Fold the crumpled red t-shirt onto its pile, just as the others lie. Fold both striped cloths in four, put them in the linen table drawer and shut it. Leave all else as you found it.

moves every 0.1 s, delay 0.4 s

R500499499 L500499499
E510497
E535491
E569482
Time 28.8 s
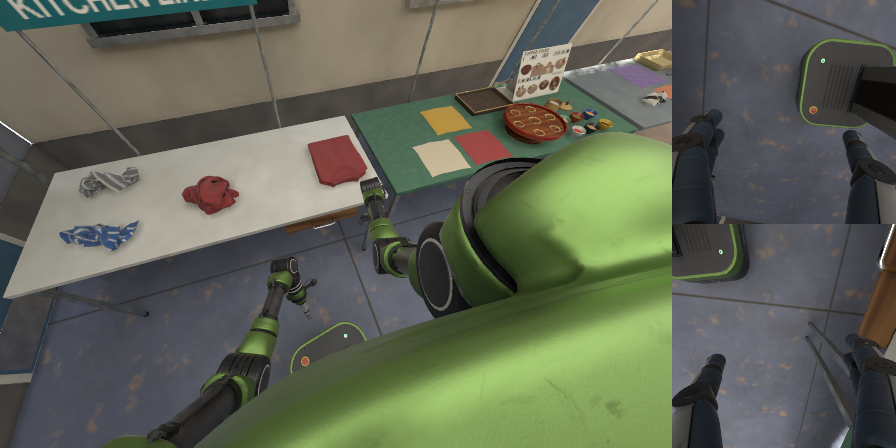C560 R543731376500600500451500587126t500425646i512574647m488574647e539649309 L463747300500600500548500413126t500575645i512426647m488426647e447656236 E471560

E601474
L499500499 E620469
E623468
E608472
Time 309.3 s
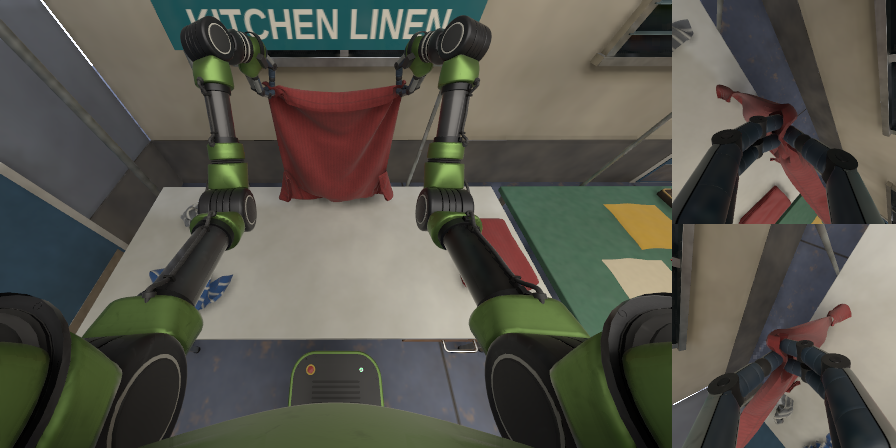C556 R549581433487584552551551431000t500492645i512504647m488506645e561602329 L450581433513584552550449570000t500506644i512492647m488490645e438602329 E500555

R501479512504499502500 L500479512504500498500
R501487506 L500487506
hold
hold
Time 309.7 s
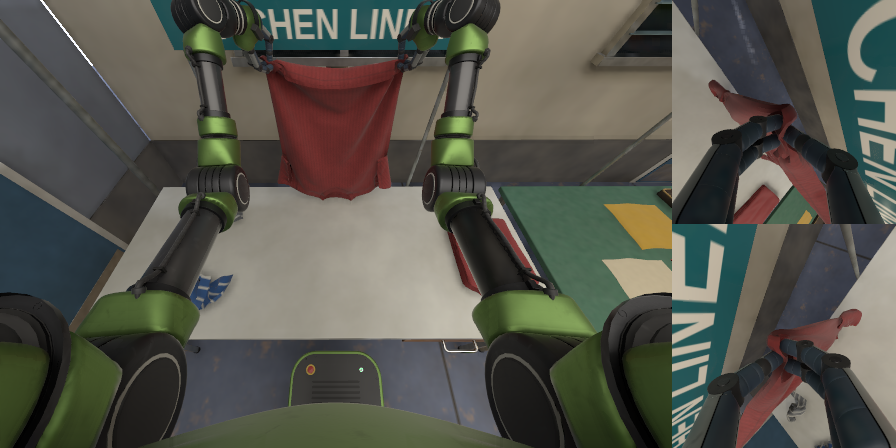C556 R549568442483580558549558435000t500492645i512504647m488506645e562590333 L450568442517580558549442565000t500506644i512492647m488490645e437590333 E500555

hold
hold
hold
hold
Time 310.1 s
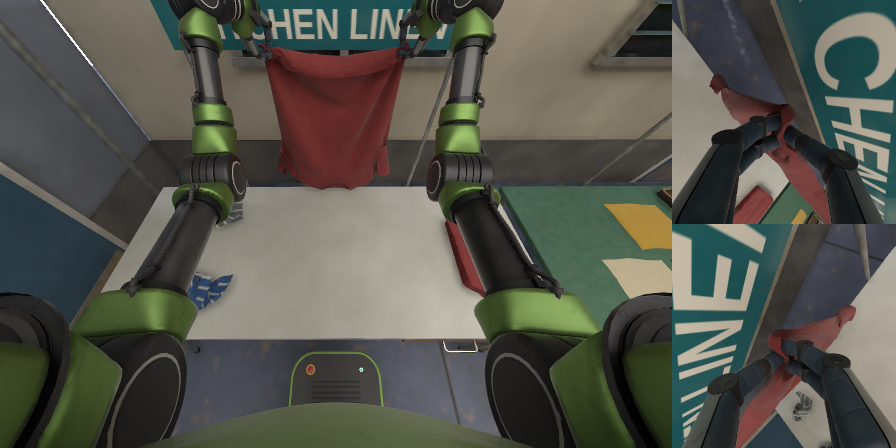C556 R549563446481578560549560437000t500492645i512504647m488506645e562584334 L450563446519578560549440563000t500506644i512492647m488490645e436585334 E500555

L500498497
R500499497
hold
hold
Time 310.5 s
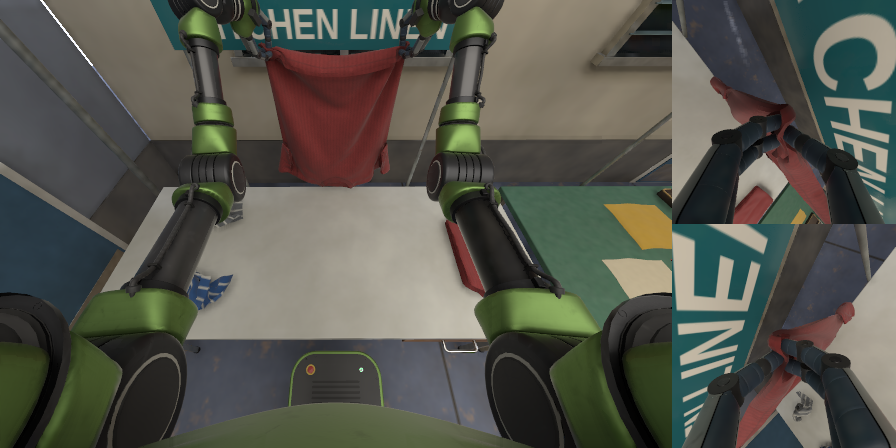C556 R549562446481578560549561437000t500492645i512504647m488506645e562584334 L450563446519578560548439563000t500506644i512492647m488490645e436585334 E500555

hold
hold
hold
hold
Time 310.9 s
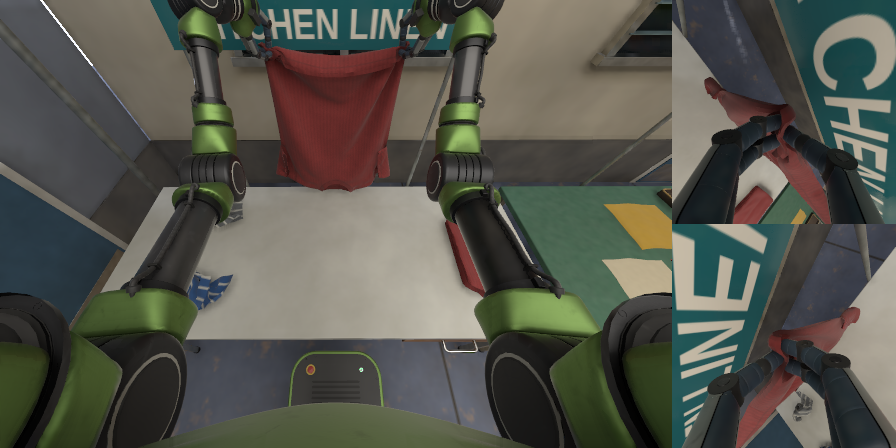C556 R549562446481577560549561437000t500492645i512504647m488506645e562584334 L450562446519578560548439563000t500506644i512492647m488490645e436585334 E500555

hold
hold
hold
hold
